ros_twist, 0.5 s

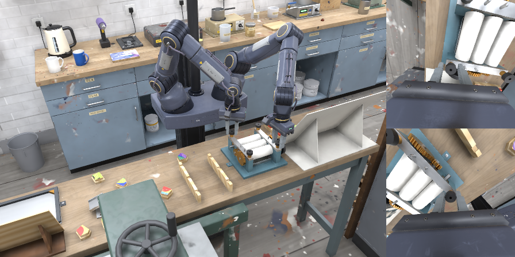R 384 2 116, 0 0 -100, -60 -80 0, 26. L 540 139 115, 0 0 -100, -99 -11 0, 35. Base. Camera 1437 -578 964, -77 29 -57, 38 92 -5

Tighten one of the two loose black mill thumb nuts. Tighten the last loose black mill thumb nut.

right_twist: {linear: {x: 0.000, y: 0.000, z: 0.000}, angular: {x: 0.00, y: 0.00, z: 0.36}}
right_gripper: {position: 0.041}
left_twist: {linear: {x: 0.000, y: 0.001, z: -0.001}, angular: {x: 0.00, y: 0.00, z: 0.33}}
left_gripper: {position: 0.035}
cmd_vel: {linear: {x: 0.000, y: 0.000}, angular: {z: 0.000}}
